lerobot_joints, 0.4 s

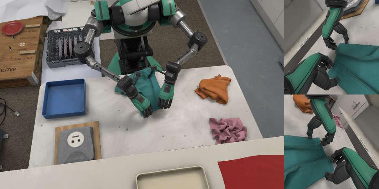R joints 110 29 -81 69 90 -59 -9, 724 -62 30, 1 0 -100, 67 74 1, 40, tips 15 19 125, 21 75 125, 4 74 125, -12 75 122, -28 77 109. L joints 99 30 -66 85 62 -70 22, 692 52 27, 0 0 -100, -87 49 0, 40, tips 15 -19 124, 21 -74 125, 4 -74 125, -13 -75 122, -28 -77 110. Torso joints 61. Base. Camera 1276 -202 1093, -52 12 -85, 20 98 2
{"right_j1.pos": 110.4, "right_j2.pos": 28.8, "right_j3.pos": -80.6, "right_j4.pos": 69.2, "right_j5.pos": 89.6, "right_j6.pos": -59.1, "right_j7.pos": -9.4, "right_grip.pos": 42, "right_thumb_x.pos": 15.2, "right_thumb_y.pos": 19.5, "right_thumb_z.pos": 124.6, "right_index_x.pos": 20.9, "right_index_y.pos": 74.6, "right_index_z.pos": 125.3, "right_middle_x.pos": 4.0, "right_middle_y.pos": 74.2, "right_middle_z.pos": 125.0, "right_ring_x.pos": -12.2, "right_ring_y.pos": 75.1, "right_ring_z.pos": 121.6, "right_little_x.pos": -27.9, "right_little_y.pos": 76.7, "right_little_z.pos": 109.1, "left_j1.pos": 98.9, "left_j2.pos": 30.2, "left_j3.pos": -66.2, "left_j4.pos": 85.5, "left_j5.pos": 62.0, "left_j6.pos": -70.2, "left_j7.pos": 21.6, "left_grip.pos": 42, "left_thumb_x.pos": 14.7, "left_thumb_y.pos": -19.4, "left_thumb_z.pos": 124.1, "left_index_x.pos": 21.0, "left_index_y.pos": -74.4, "left_index_z.pos": 125.1, "left_middle_x.pos": 4.1, "left_middle_y.pos": -74.2, "left_middle_z.pos": 125.1, "left_ring_x.pos": -12.7, "left_ring_y.pos": -74.6, "left_ring_z.pos": 121.7, "left_little_x.pos": -28.0, "left_little_y.pos": -76.8, "left_little_z.pos": 109.5, "t1.pos": 60.7, "forward.pos": 0.0, "left.pos": 0.0, "turn_left.pos": 0.0}

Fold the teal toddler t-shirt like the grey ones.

{"right_j1.pos": 109.0, "right_j2.pos": 28.7, "right_j3.pos": -80.8, "right_j4.pos": 69.2, "right_j5.pos": 88.8, "right_j6.pos": -57.9, "right_j7.pos": -9.4, "right_grip.pos": 41, "right_thumb_x.pos": 15.3, "right_thumb_y.pos": 19.2, "right_thumb_z.pos": 124.6, "right_index_x.pos": 20.8, "right_index_y.pos": 74.6, "right_index_z.pos": 125.3, "right_middle_x.pos": 4.0, "right_middle_y.pos": 74.2, "right_middle_z.pos": 125.0, "right_ring_x.pos": -12.2, "right_ring_y.pos": 75.2, "right_ring_z.pos": 121.6, "right_little_x.pos": -27.9, "right_little_y.pos": 76.9, "right_little_z.pos": 109.0, "left_j1.pos": 97.7, "left_j2.pos": 30.3, "left_j3.pos": -66.5, "left_j4.pos": 85.7, "left_j5.pos": 61.1, "left_j6.pos": -69.2, "left_j7.pos": 21.9, "left_grip.pos": 42, "left_thumb_x.pos": 14.8, "left_thumb_y.pos": -19.2, "left_thumb_z.pos": 124.2, "left_index_x.pos": 21.0, "left_index_y.pos": -73.8, "left_index_z.pos": 125.1, "left_middle_x.pos": 4.1, "left_middle_y.pos": -74.2, "left_middle_z.pos": 125.0, "left_ring_x.pos": -12.7, "left_ring_y.pos": -74.7, "left_ring_z.pos": 121.6, "left_little_x.pos": -28.0, "left_little_y.pos": -77.0, "left_little_z.pos": 109.5, "t1.pos": 60.6, "forward.pos": -0.1, "left.pos": 0.0, "turn_left.pos": 0.0}
